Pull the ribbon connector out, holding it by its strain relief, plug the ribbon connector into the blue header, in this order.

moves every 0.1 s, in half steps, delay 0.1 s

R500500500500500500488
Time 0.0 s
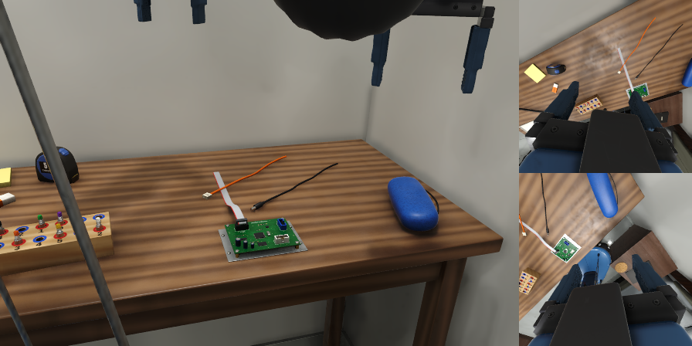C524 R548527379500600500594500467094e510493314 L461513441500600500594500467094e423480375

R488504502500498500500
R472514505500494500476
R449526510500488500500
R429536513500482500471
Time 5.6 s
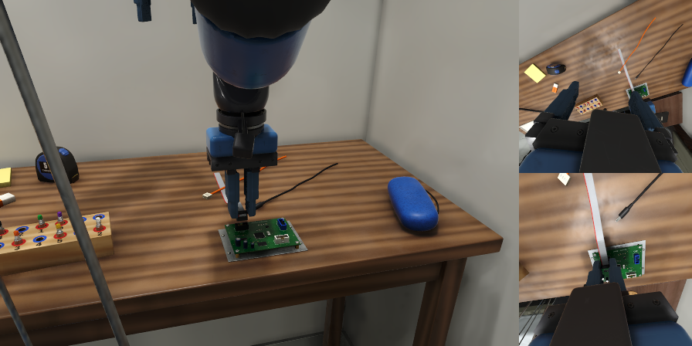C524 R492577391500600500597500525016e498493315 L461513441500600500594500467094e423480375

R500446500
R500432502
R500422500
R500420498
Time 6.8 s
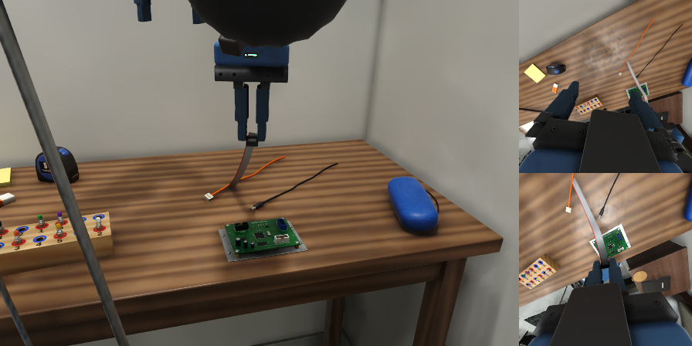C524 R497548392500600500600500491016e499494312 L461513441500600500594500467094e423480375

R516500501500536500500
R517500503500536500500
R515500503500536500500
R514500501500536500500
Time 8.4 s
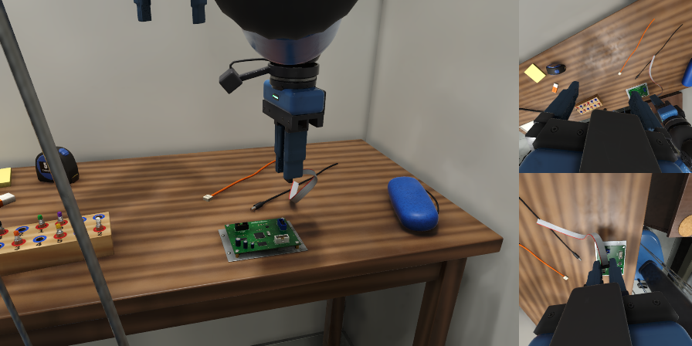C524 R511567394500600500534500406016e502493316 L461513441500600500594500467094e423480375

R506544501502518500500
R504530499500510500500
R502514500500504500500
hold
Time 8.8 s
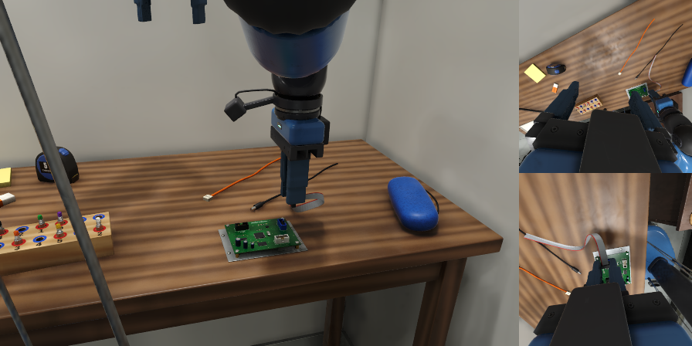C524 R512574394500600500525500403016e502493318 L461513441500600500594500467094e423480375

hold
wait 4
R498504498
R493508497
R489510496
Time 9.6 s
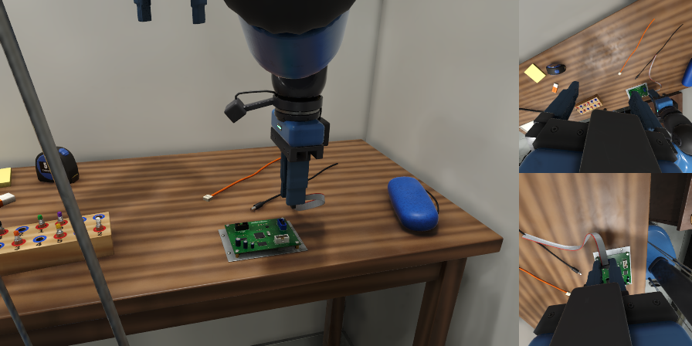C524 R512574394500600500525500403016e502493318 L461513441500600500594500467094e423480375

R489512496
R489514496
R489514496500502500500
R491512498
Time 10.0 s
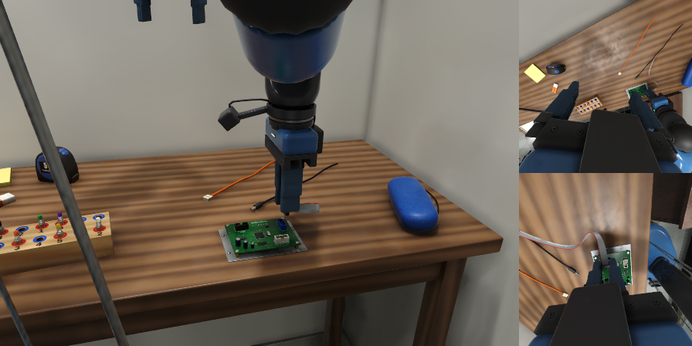C524 R510577393500600500525500403016e502493317 L461513441500600500594500467094e423480375

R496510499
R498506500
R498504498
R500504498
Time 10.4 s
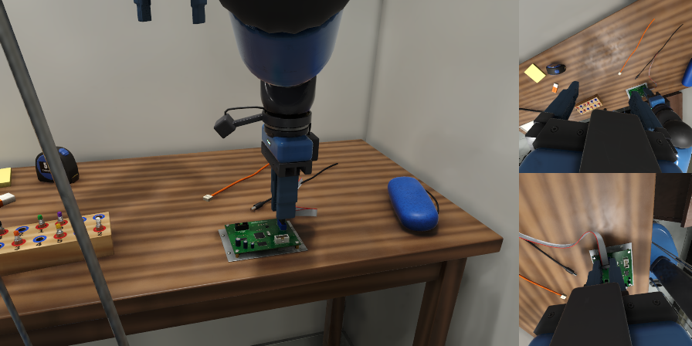C524 R508579393500600500524500403016e501493318 L461513441500600500594500467094e423480375

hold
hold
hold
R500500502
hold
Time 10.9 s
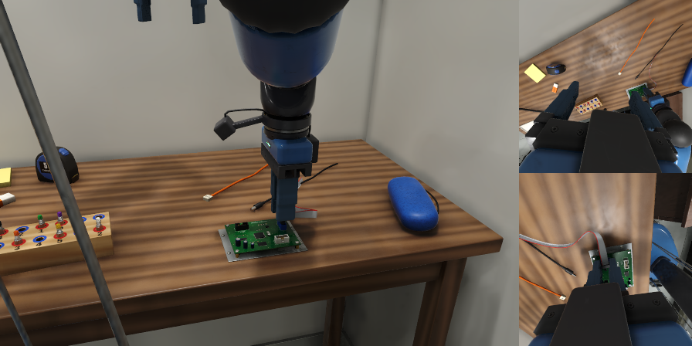C524 R508580392500600500524500403016e501493318 L461513441500600500594500467094e423480375

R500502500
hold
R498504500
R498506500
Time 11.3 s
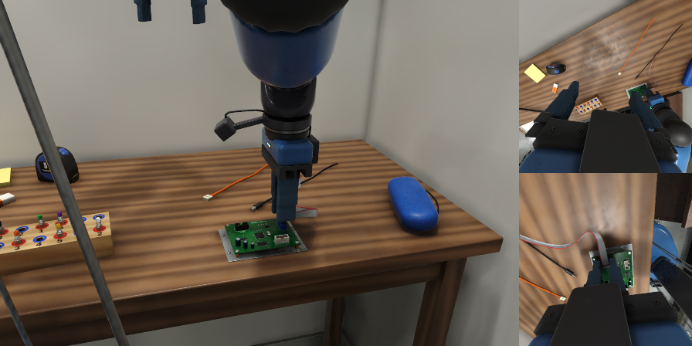C524 R509580393500600500524500403016e502493318 L461513441500600500594500467094e423480375

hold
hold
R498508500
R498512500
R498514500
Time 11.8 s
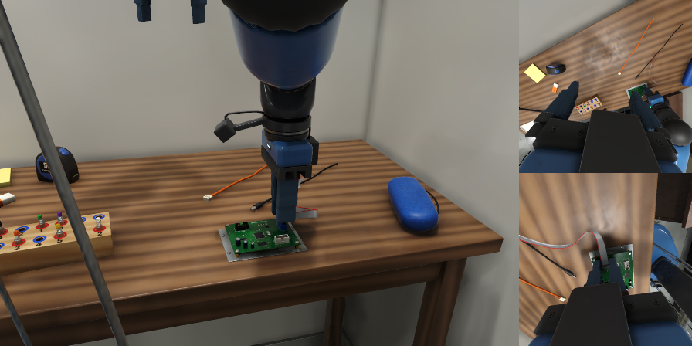C524 R509581393500600500524500403016e502492319 L461513441500600500594500467094e423480375

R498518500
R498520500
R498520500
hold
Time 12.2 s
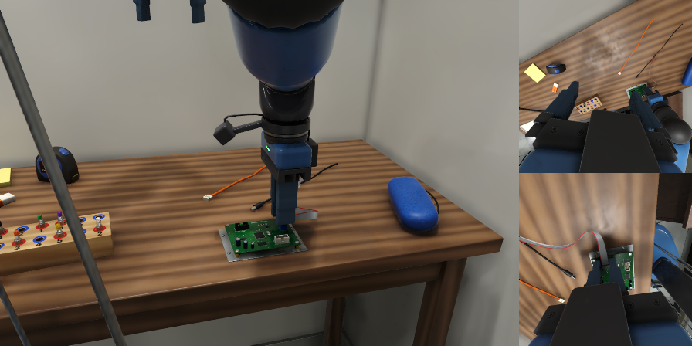C524 R508582393501600500524500403016e502492320 L461513440500600500594500467094e423480375

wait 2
R500510500
R500506500
R500502500
R498498500
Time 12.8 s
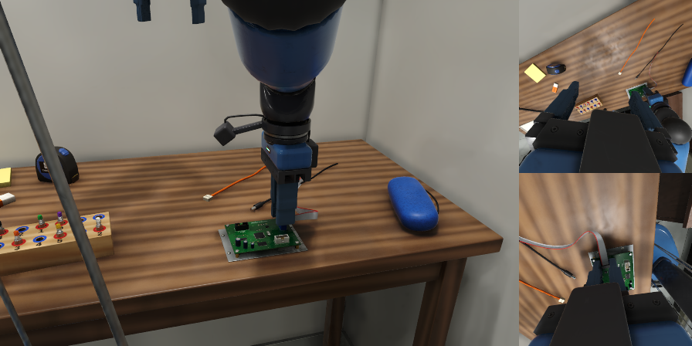C524 R508582393500600500524500403016e502492319 L461513441500600500594500467094e423480375

hold
hold
hold
L498500500
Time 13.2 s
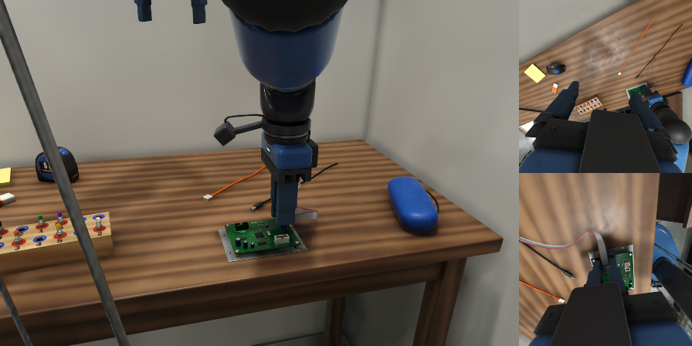C524 R508582393500600500524500403016e502492319 L461513441500600500594500467094e423480375

R500498500500500500524
hold
hold
R500500500
hold
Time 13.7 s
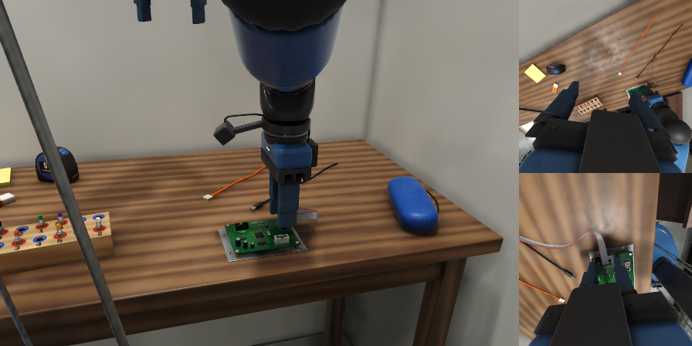C524 R508582393500600500524500403040e502492319 L461513441500600500594500467094e423480375

hold
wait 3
R500494500
R500486500
R500468498
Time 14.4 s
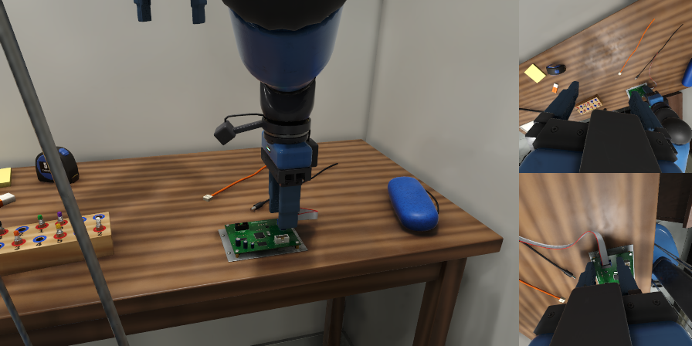C524 R508581393500600500524500403040e501492319 L461513441500600500594500467094e423480375

R500452498
R500436498
R500428500
R500436500
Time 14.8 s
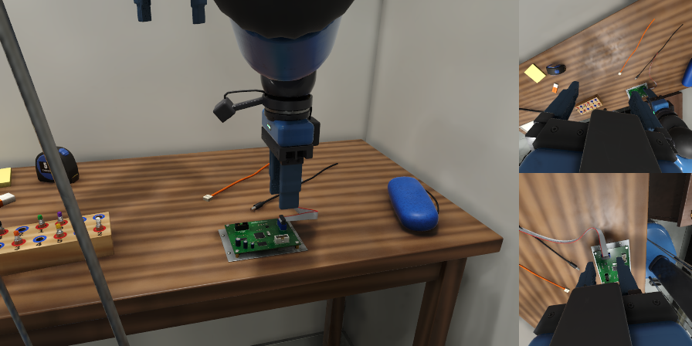C524 R508569393500600500524500403040e501494314 L461513441500600500594500467094e423480375

R500452500
R500470500
R500484500
hold
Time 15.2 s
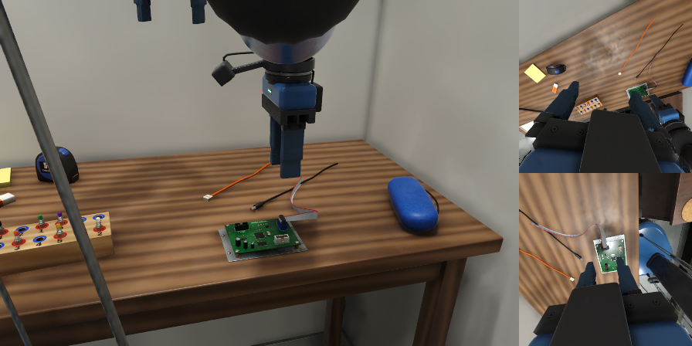C524 R508560393500600500524500403040e501494313 L461513441500600500594500467094e423480375

hold
hold
hold
hold
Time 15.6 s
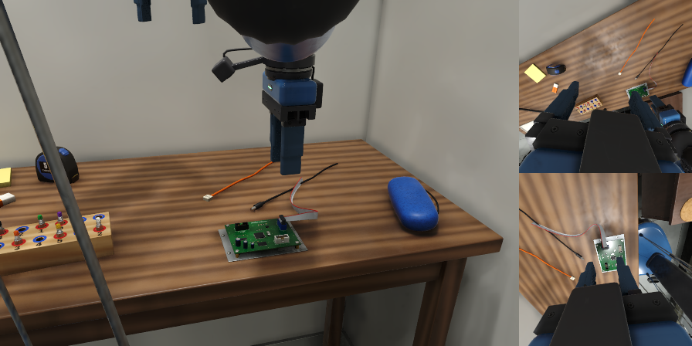C524 R508560393500600500524500403040e501494313 L461513441500600500594500467094e423480375

hold
hold
hold
hold
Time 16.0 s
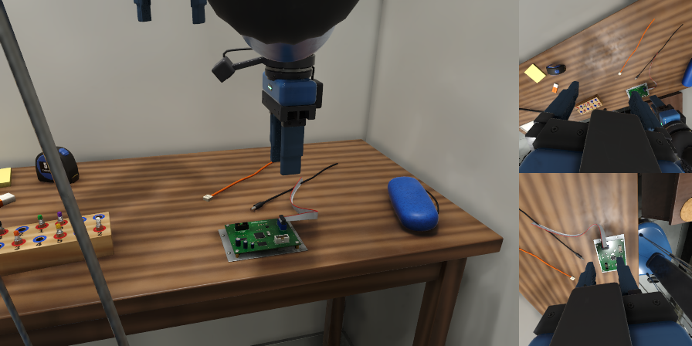C524 R508560393500600500524500403040e501494313 L461513441500600500594500467094e423480375

done
